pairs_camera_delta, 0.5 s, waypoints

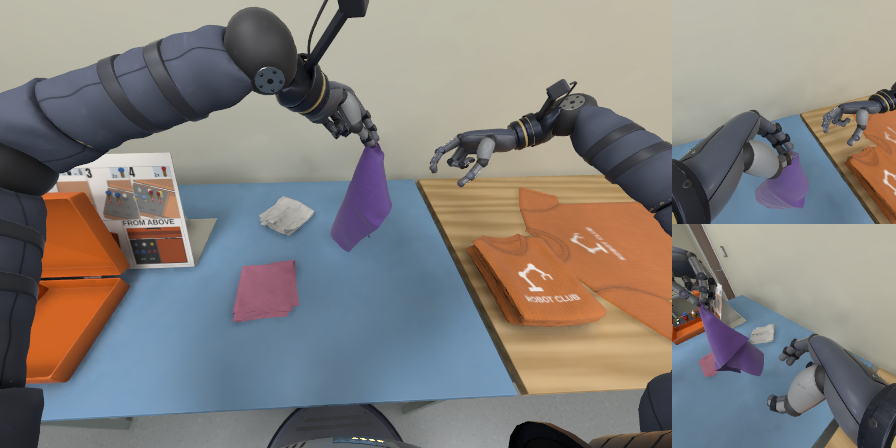R 257 -115 511, -58 79 21, -58 -58 57, 56, tips 15 11 124, 24 82 125, 6 83 125, -10 40 66, -21 39 60. L 62 -152 407, 63 56 54, -5 72 -69, 0, tips 16 -42 122, 23 -55 124, 6 -54 124, -10 -43 56, -22 -42 51. Base. Head -3 46. Camera 531, 0 -70 -72

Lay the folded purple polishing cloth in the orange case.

R: position x=-26 y=-3 z=-16 rotation rx=-0.1 ry=-0.2 rz=+0.0 grip=-1 thumb thumb_x=+0 thumb_y=+0 thumb_z=+0 index index_x=+0 index_y=-1 index_z=+0 middle middle_x=+0 middle_y=-1 middle_z=+0 ring ring_x=+0 ring_y=+0 ring_z=+0 little little_x=+1 little_y=+0 little_z=-1 | L: position x=-4 y=+9 z=-9 rotation rx=+0.2 ry=+10.3 rz=+11.5 thumb thumb_x=+1 thumb_y=-8 thumb_z=-3 index index_x=+0 index_y=+3 index_z=-1 middle middle_x=+0 middle_y=+4 middle_z=-2 ring ring_x=+0 ring_y=+0 ring_z=+0 little little_x=+1 little_y=+0 little_z=+0 | base forward=+0 left=+0 turn_left=-0.1
